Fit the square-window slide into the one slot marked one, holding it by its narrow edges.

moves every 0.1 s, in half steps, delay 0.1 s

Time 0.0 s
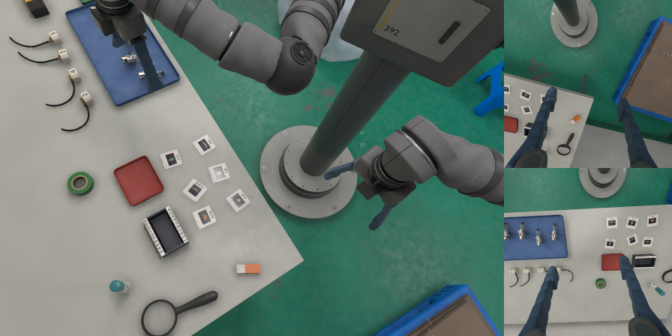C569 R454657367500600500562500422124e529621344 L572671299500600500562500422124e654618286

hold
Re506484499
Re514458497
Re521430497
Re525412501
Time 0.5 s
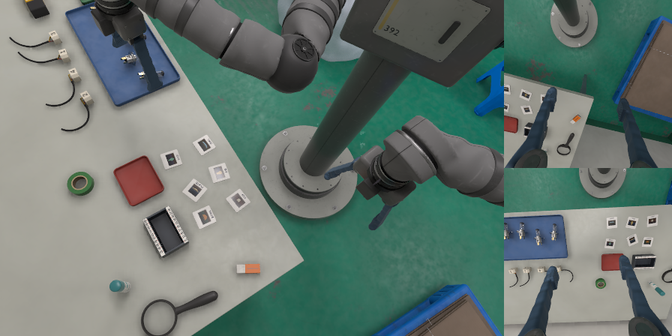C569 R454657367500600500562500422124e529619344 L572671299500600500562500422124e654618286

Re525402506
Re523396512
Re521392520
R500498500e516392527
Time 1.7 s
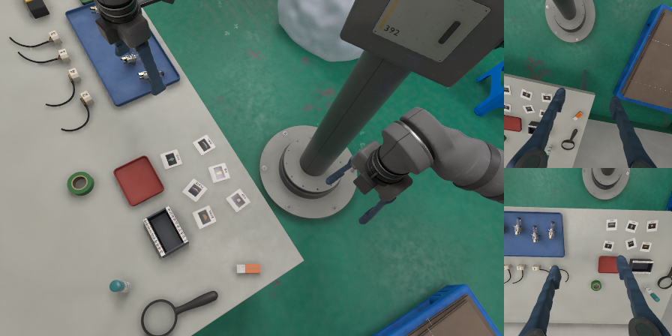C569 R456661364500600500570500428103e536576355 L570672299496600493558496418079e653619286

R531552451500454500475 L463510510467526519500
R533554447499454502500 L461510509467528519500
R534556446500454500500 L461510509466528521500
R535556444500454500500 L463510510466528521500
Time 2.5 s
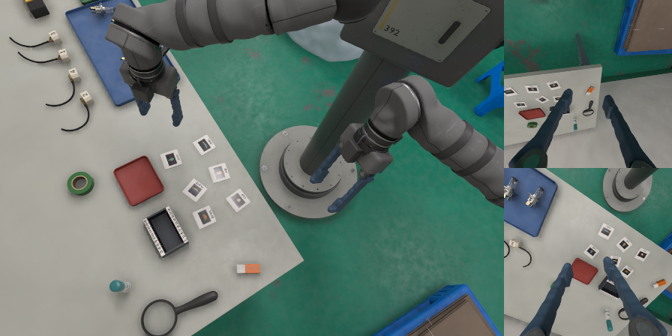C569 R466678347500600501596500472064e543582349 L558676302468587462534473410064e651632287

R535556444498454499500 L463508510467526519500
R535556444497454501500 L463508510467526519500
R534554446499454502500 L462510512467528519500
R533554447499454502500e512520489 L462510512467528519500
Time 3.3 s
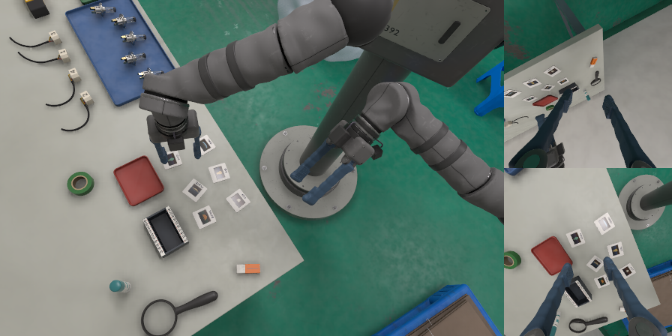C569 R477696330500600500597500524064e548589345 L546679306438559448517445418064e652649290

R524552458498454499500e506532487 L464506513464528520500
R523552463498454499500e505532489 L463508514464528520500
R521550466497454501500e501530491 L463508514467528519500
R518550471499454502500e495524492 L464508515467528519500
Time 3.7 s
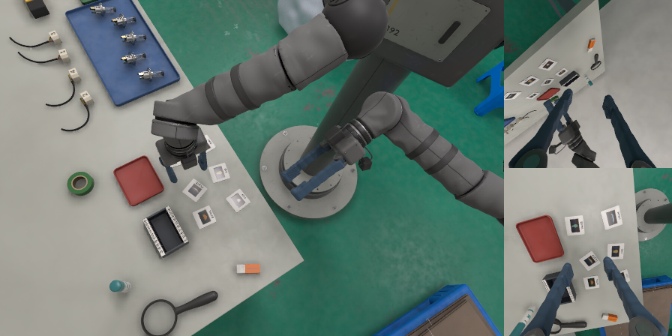C569 R481705323501600500588499548064e548594343 L540680308425541448512431428064e654653291

R516550475499454502500 L464506515467528519500
R512550481500456500500 L464506515466528521500
R510548485500456500500 L464506515467528519500
R506540490500462500500 L470508514471524517500
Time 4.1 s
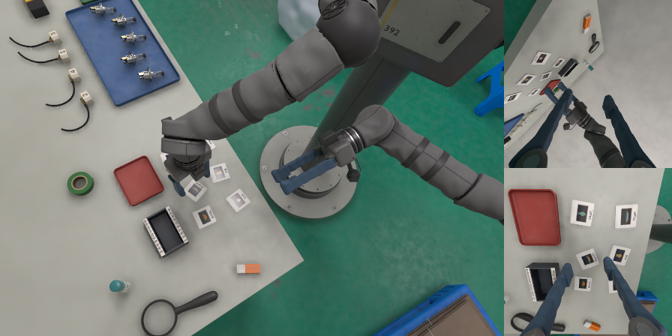C569 R483713319500600500573500569064e547598342 L534681311414523454510420441064e656654291

R503532495500468500500 L475506513475520513500e498496499
R502518497 L485504509485514509500
R501510498500490500500
R500504500
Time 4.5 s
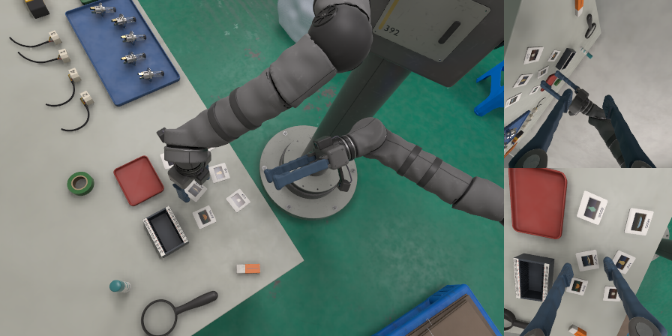C569 R484718318500600500560499580064e545601342 L530682313408512462510414450064e656654291

hold
hold
hold
R500516500497500501494
R500530500
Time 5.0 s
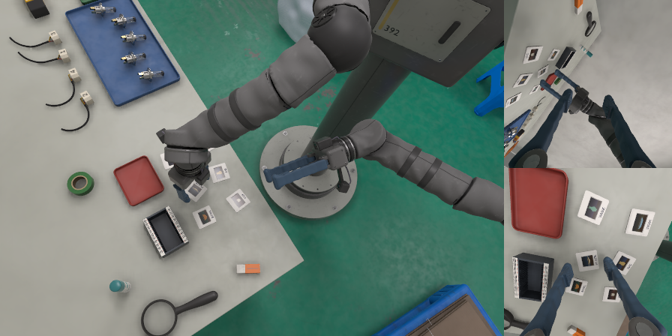C569 R484718318500600500560500580064e545601342 L530682313408511462510414450064e656654291

R500540500
R498538499500498500500
R500530500
R500524500
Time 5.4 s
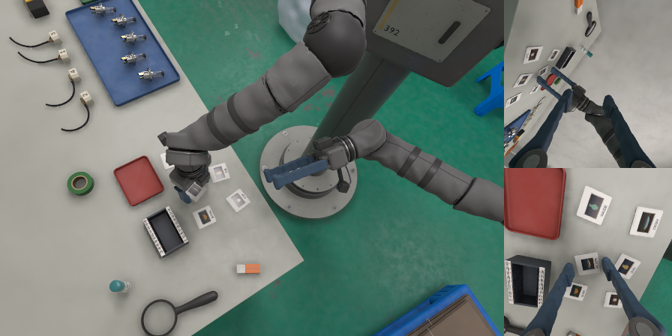C569 R484723318500600500559500580058e544604341 L530682313408511462510414450064e656654291

hold
hold
hold
R500506500500500500490
R500506500500500500490
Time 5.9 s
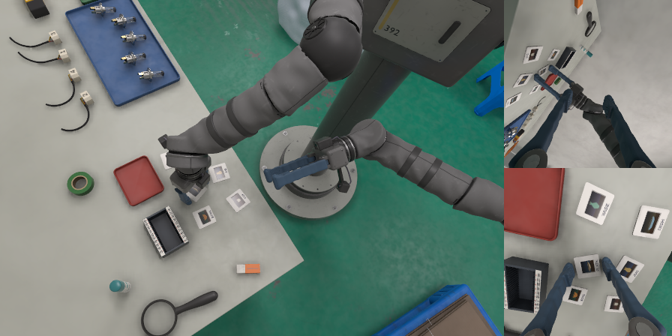C569 R484726318500600500559500581058e543606341 L530682313408511462510414450064e656654291

R500506500500500500490
R500506500500500500490
R500506500500500500496
hold
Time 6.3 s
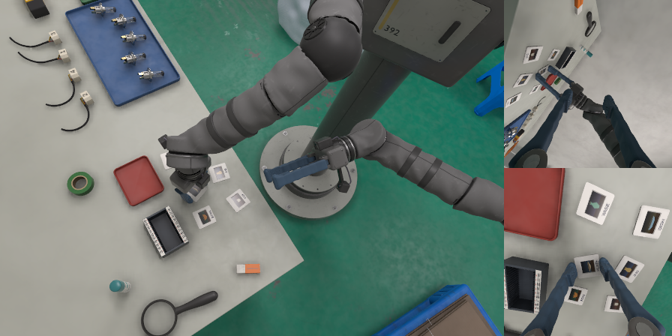C569 R484726318500600500559500581047e543606341 L530682313408511462510414450064e656654291

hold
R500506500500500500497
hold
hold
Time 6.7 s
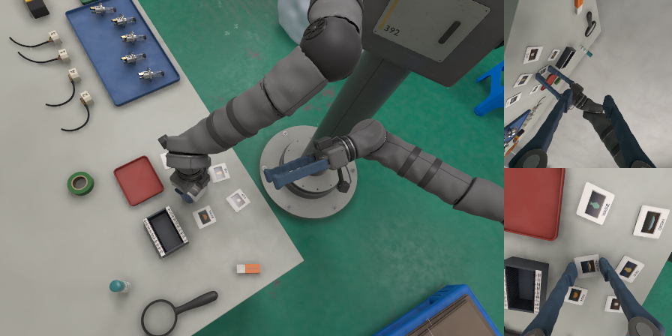C569 R484726318500600500559500581046e543606341 L530682313408511462510414450064e656654291

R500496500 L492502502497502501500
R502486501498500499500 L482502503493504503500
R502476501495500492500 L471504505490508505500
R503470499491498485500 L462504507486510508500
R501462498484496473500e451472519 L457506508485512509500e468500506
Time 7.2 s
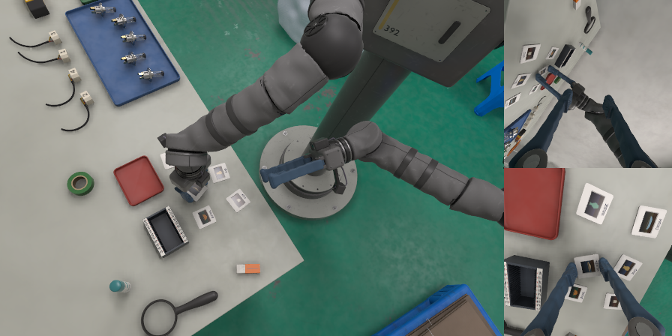C569 R484723318502600499559500581046e543605341 L527682313407508464511412453064e655655291

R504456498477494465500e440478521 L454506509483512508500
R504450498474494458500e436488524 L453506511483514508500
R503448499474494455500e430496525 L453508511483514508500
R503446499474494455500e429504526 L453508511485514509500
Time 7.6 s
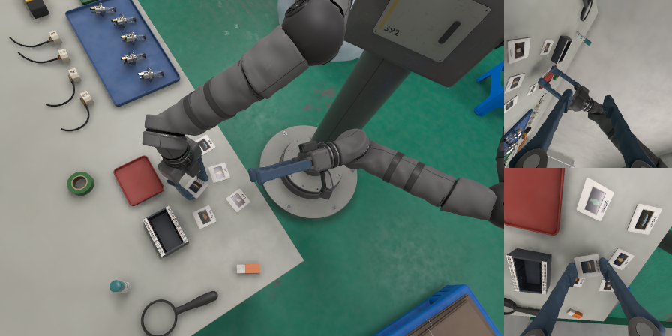C569 R485716318521597487556499583047e535601345 L519683315404500470512409461064e649655292

R503446502474494455500e429512526 L453508511485512509500
R502444501474496455500e429518526 L453508511485512509500
R502446501474496455500e430524529 L454506509484512507500
R501444503474494455500e429530531 L454506509484514507500
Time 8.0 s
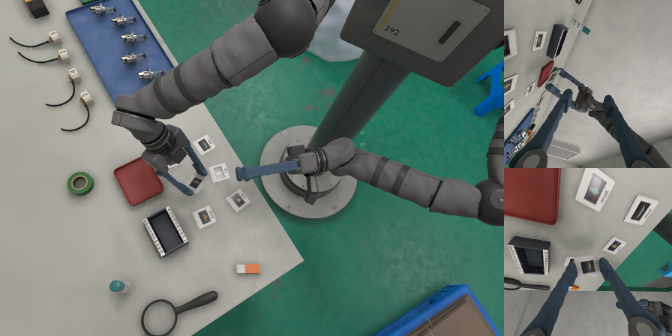C569 R485708318544586475553497585046e524602349 L512684316403493477515406468064e643656295

R501444503472494454500e429536534 L454506509483514508500
R500444504472494454500e431538535 L454506509485514509500
R500444504472496454500e432542538 L457504508485512509500
R501444503472494454500e432542540 L458502507485512509500
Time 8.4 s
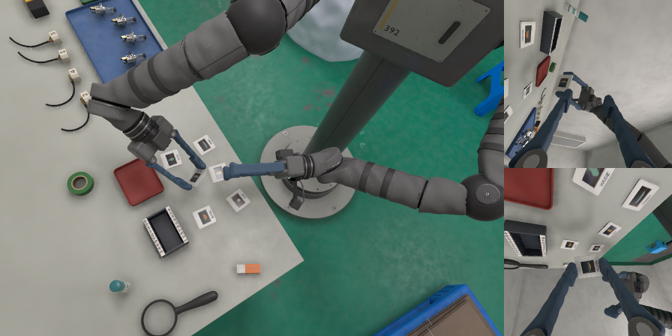C569 R485699319564569465550498587046e513607353 L504685318402486486517405476064e637656297

R501444503474494455500e432542545 L460500508483512508500
R501444503475494454500e428536554 L458498507483514508500
R500444504474496455500e427532560 L461496506484512507500
R497448505478496460500e441532553 L466496505487512506500
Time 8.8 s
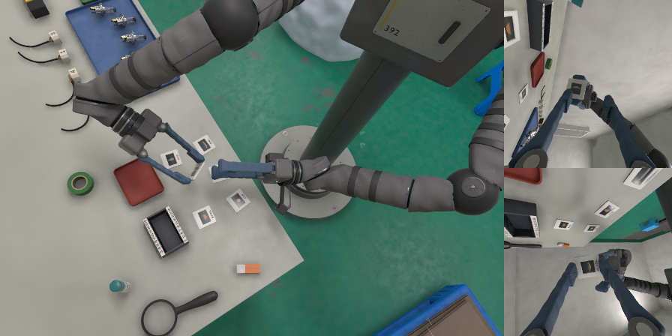C569 R485690319580545460546498589046e503613360 L497685319402480494521404483064e631656300

R497458505480498468500e461532537 L475496503490508505500
R499474502487498480500e478526520 L486498500493506503500
L493498500
hold
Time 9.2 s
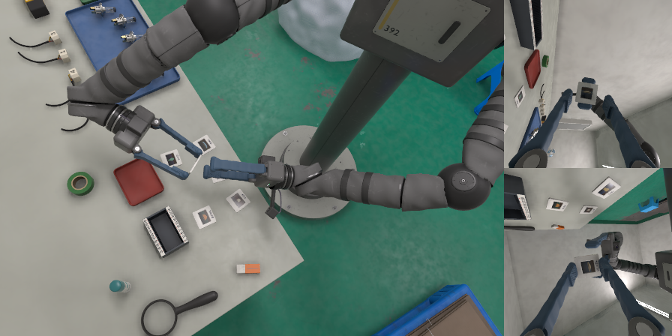C569 R485683320586527457545500589046e495618367 L493685320403477500522403487064e626655302

hold
hold
L488498500497500501494
L477494500
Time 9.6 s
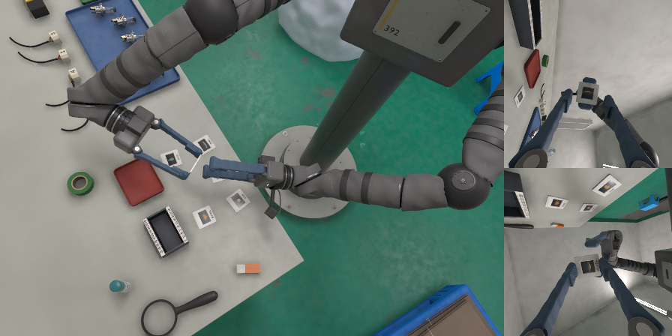C569 R485683320587526457544501590046e494618368 L493685320403477501522403488064e626655302

L464492501
L461490499499500502500
L464492501
L471494498
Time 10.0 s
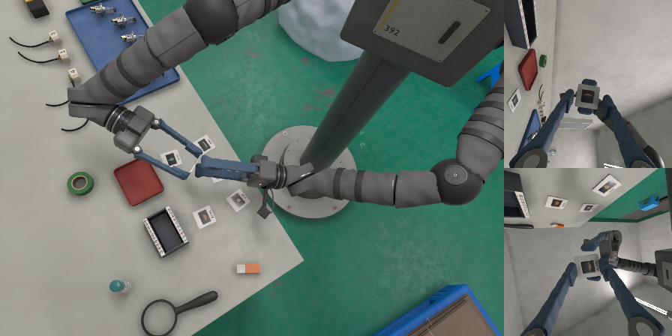C569 R485683320586526457544501590046e494618368 L488684320403477501523403489058e622655305

hold
L491498499
hold
L499500502500498500488
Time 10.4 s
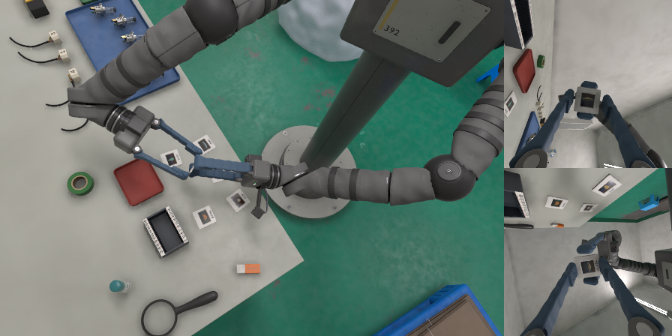C569 R485683320586526457544501590046e494618368 L485683320403476501523403489058e619655307

L500500500
hold
hold
hold
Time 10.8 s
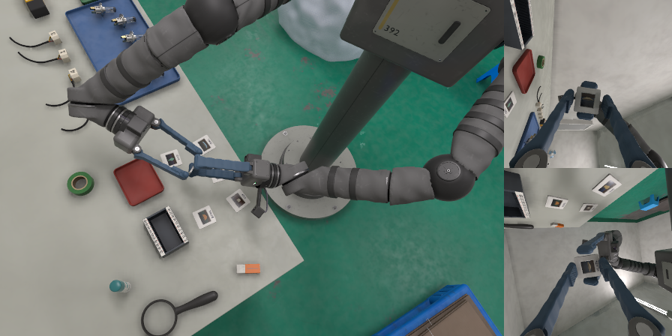C569 R485683320586526457544501590046e494618368 L485683320403476500524403489056e619656307

hold
hold
L500500500500502500496
hold
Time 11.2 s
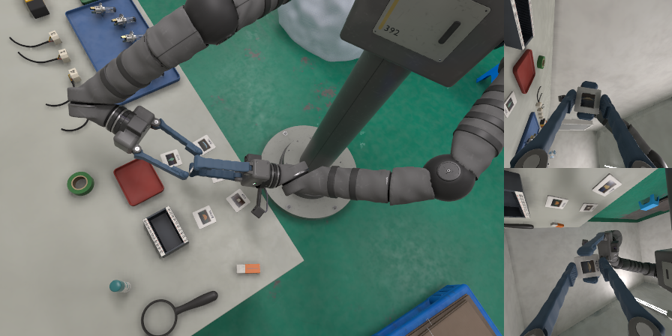C569 R485683320586526457545501590046e494618368 L485683320403476500523403489049e619656307

hold
hold
hold
R500500500500500500514
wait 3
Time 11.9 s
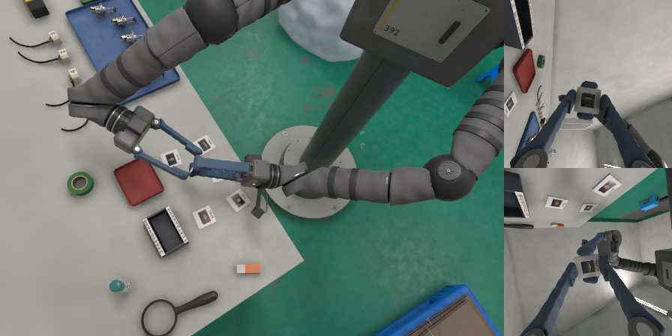C569 R485683320586526457545500590046e494618368 L485683320403477501523403489049e619655307

hold
hold
R500500500502500504500
R500498500507500511500
R503498499511500521500
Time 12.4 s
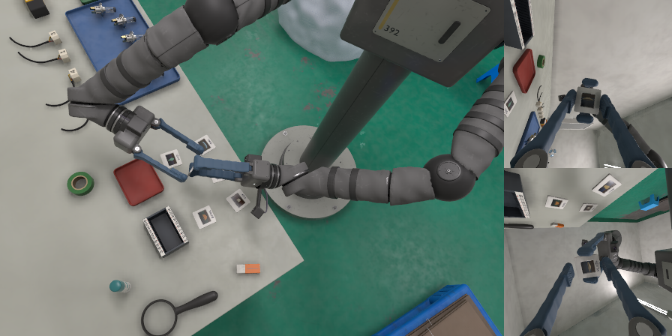C569 R485683320586526457545500590060e495618367 L485683320403477501523403489049e619655307

R503496499516500531500
R504496498519500538500
R501494498521498542500
R501494498520498543500
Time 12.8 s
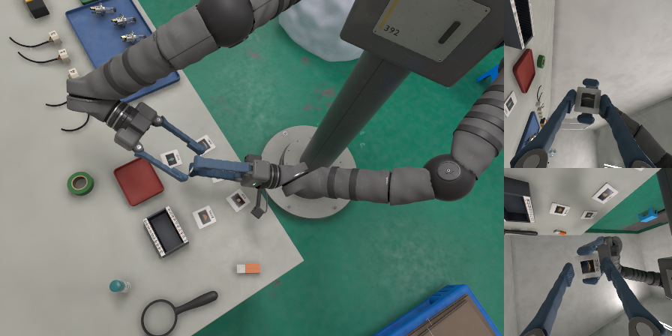C569 R485683320581541459545500589060e502612361 L485683320403476501523403489049e619655307

R501494498520498543500
R504494498520500543500
R504494498520500543500
R504494498522500544500
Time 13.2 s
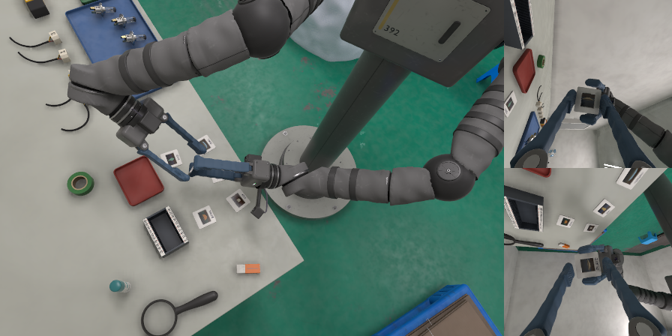C569 R486682320569564466544500590060e517607351 L485683320403476501523403489049e619655307

R503494499523498543500
R503494499521498542500
R503494499521498542500
R501494498518500539500
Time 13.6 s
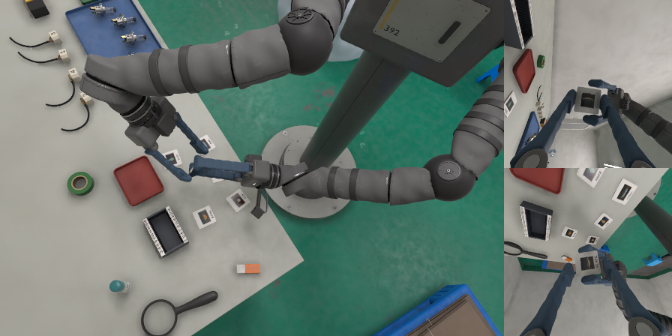C569 R486681319551582475544500590060e534607344 L485683320403476501523403489049e619655307

R502496497517500534500
R502496497513500525500
R501498498508500514500
hold
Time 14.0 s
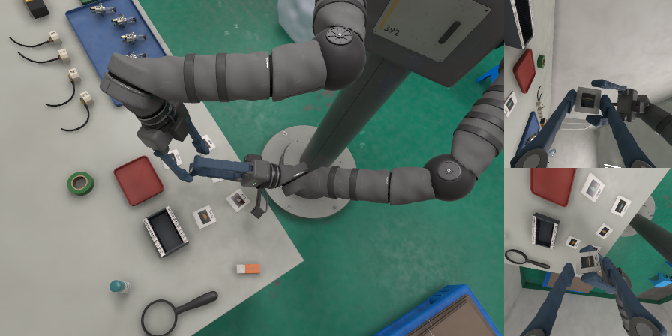C569 R487680319534593483544500590060e547610340 L485683320403476501523403489049e619655307

hold
R500500500500500500486
hold
hold
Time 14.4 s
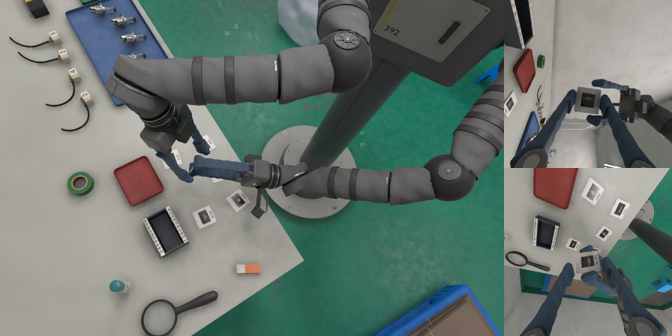C569 R487680319531594485544500590060e549611339 L485683320403477501523403489049e619655307

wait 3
R500500500500500500496
hold
hold
L500500500500500500511
hold
hold
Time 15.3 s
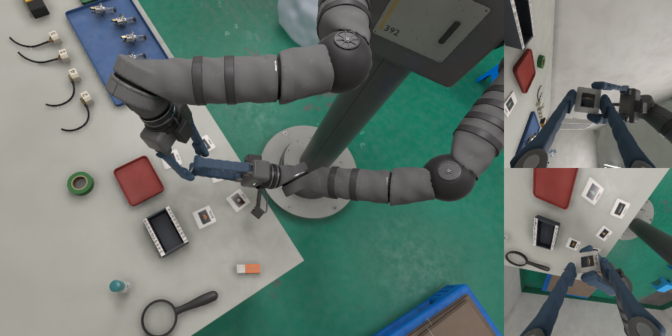C569 R487680319531594485544500590049e549611339 L485683320403477501523403489049e619655307

hold
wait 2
L507502500
L521504501
L539510501
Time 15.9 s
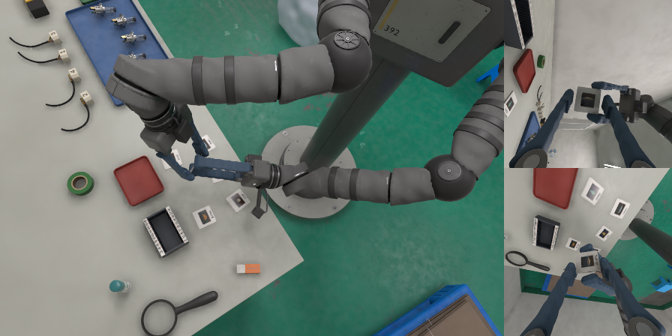C569 R487680319531594484544500590049e549611339 L485683320403477501523403489060e619655307

L559514499
R496506491498504499500 L571518500e556504467
R493516474496510495500 L578518499502500501500e561502467
R483530447493522493500 L578518499
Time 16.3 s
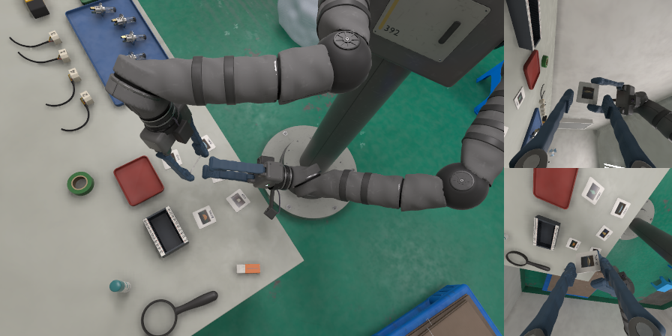C569 R486680318531594484545500589049e549611339 L495685320403477501523403489060e626656303

R475542419490532489500 L578518499503500499500
R469550395487538487500 L574518499
R464552383485542486500 L564514500
R464554381483544485500 L545510500
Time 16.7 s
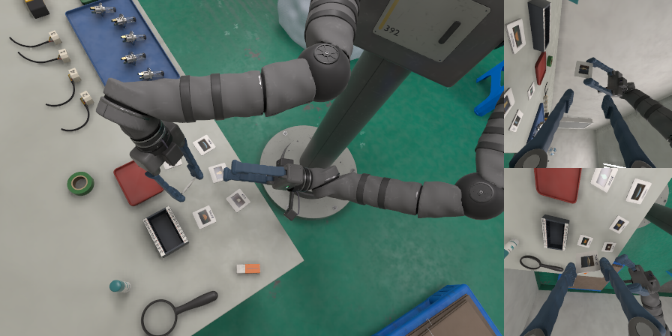C569 R482687306534591475559501581049e543619340 L507688319403477500522403488060e636657298

R464556383483546485500 L525504501
R468560393483546485500
R471566404482546487500
R477570424486540489500
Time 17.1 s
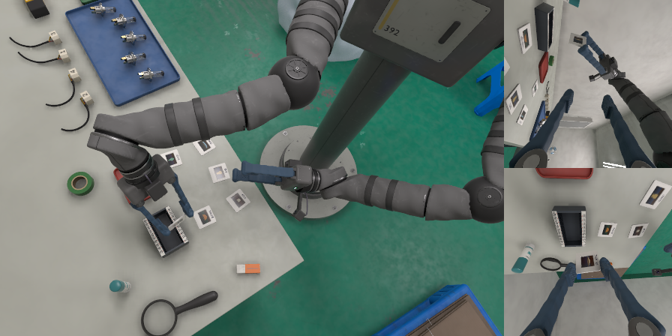C569 R477696287534586461577500564049e533631343 L511689319403477500522403488060e641657296

R483572447
R489560469
R495538485
L500500500
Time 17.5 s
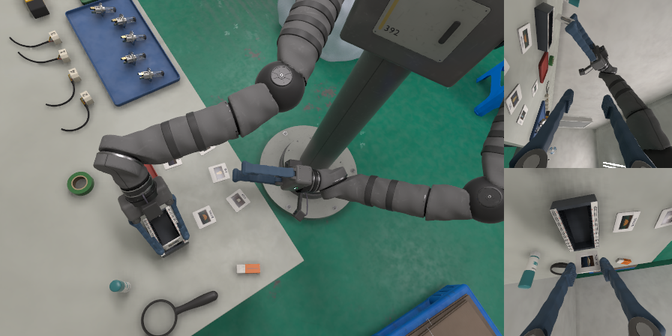C569 R474707279531582452585499553049e528639346 L511689319403477500523403488060e641658296

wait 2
R500502500
hold
R498504499499500502500
R497506501
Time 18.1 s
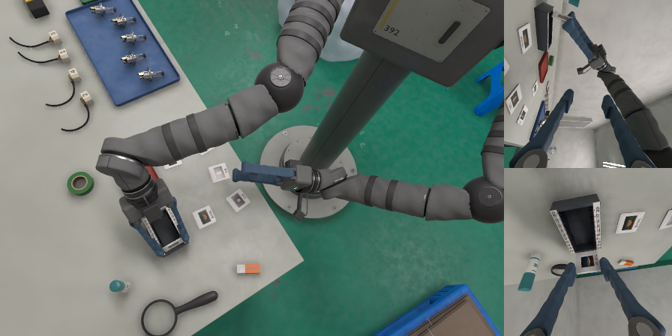C569 R474708279530582452585500553049e528640346 L511689319403477500523403488060e641658296

R498508499
R498508499
R500508500
R500508500
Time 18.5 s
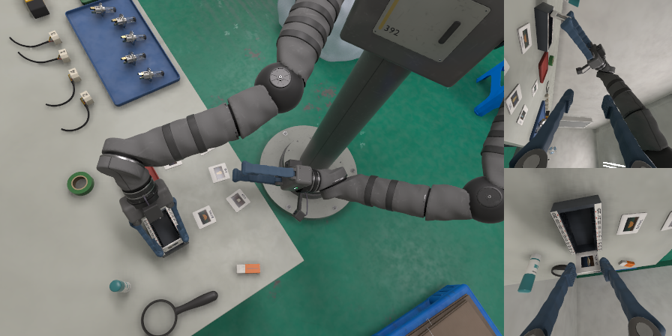C569 R474709278530582451585501553049e528641346 L511689319403477500523403488060e641658296

R500508500
R500508500
hold
hold
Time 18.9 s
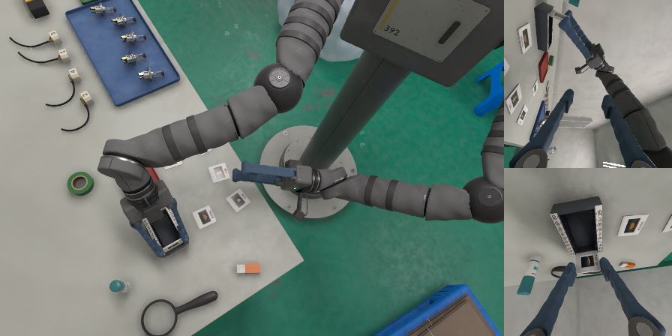C569 R474710278530582451585501553049e528641346 L511689319403477500523403488060e641658296

hold
R500508500
R500518500
R500524500
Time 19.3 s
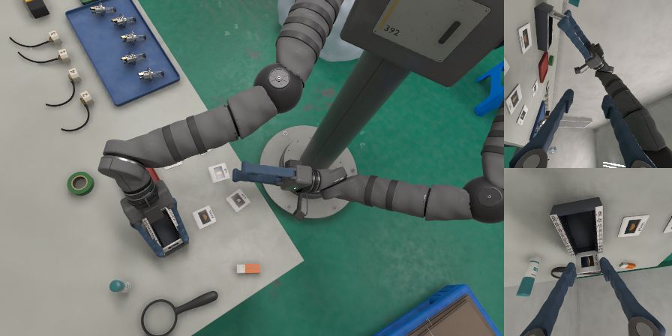C569 R474711279530582451585501553049e528641346 L512689319403477500523403488060e641658296

R500526500
R500522500
R500518500
hold
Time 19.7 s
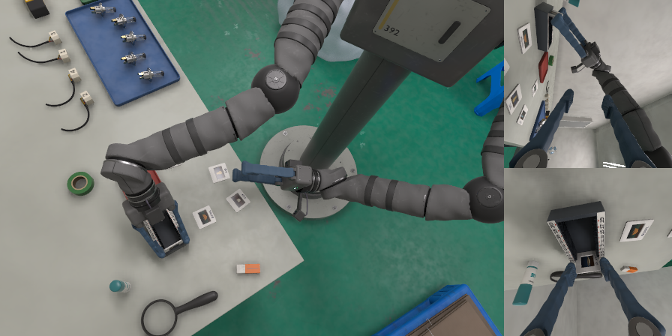C569 R474715278530582451585500553049e527643347 L511689319403477500523403488060e641658296

hold
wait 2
R500502500499500502513
hold
hold
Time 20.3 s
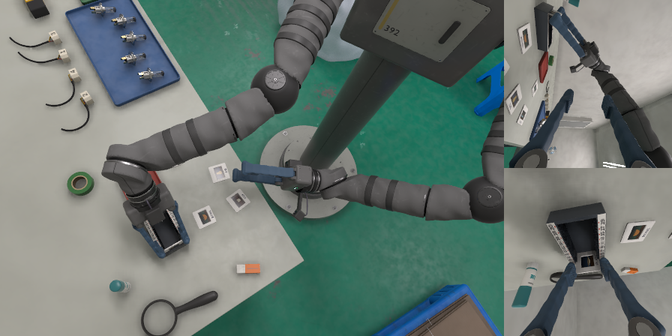C569 R474716279530582451585501553050e527644347 L512689319403477500523403488060e641658296

R500502500500500500500
R500498500
R500486500
R498468499
R498438499
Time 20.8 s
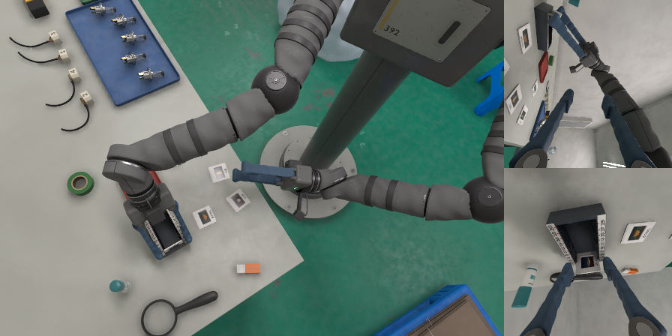C569 R474716279529582451585501553062e527644347 L511689319403477500523403488060e641658296

R500416500
R500406500
R503406499
R500426500
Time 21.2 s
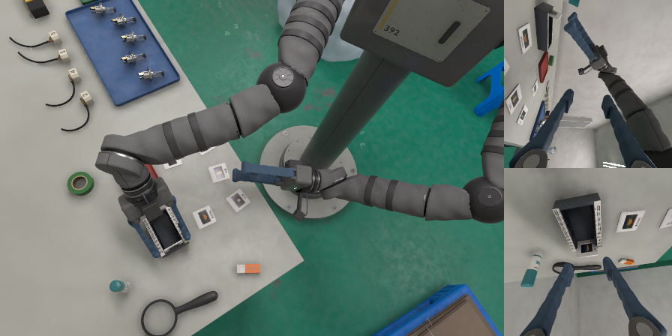C569 R473704279529582451585501552062e530638345 L511689319403477500523403488060e641658296

R500446500
hold
R500486500
hold
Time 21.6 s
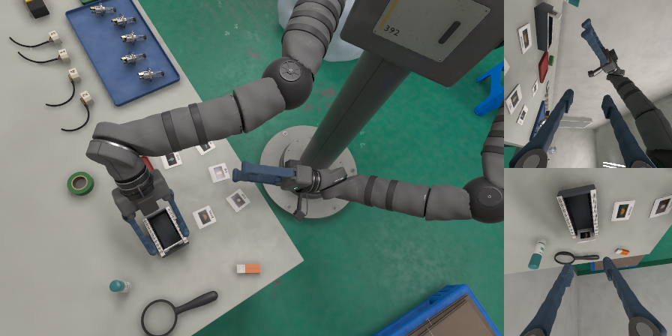C569 R473694278529582451585501552062e531633344 L511689319403477500523403488060e641658296

hold
hold
hold
hold
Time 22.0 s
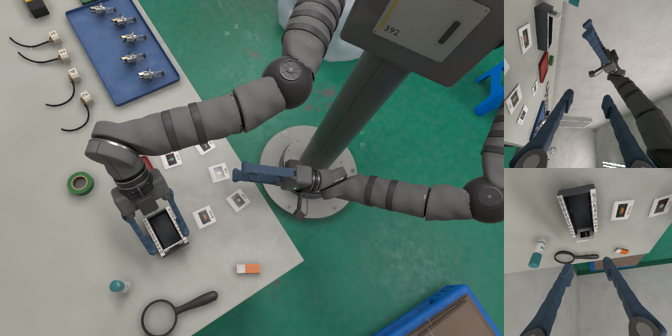C569 R474694279529582451585501553062e531633344 L511689319403477500523403488060e641658296

hold
hold
hold
hold
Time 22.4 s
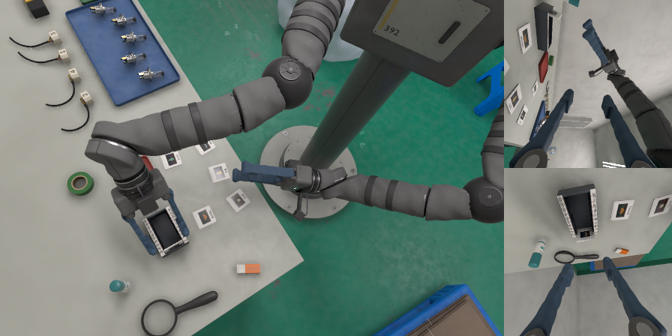C569 R474694279529582451585501553062e531633344 L511689319403477500523403488060e641658296

hold
hold
hold
hold
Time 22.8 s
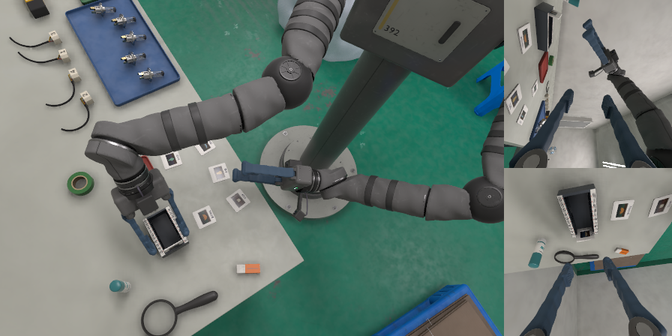C569 R474694279529582451585501553062e531633344 L511689319403477500523403488060e641658296

done
